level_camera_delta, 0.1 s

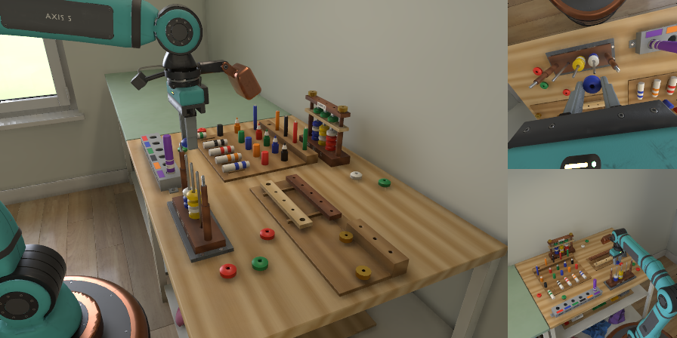R -141 304 741, 0 100 0, -43 0 91, 31. Base. Camera 1258, -1 45 89, 100 1 0

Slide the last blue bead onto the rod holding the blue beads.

R489509503500504501469 B500500500
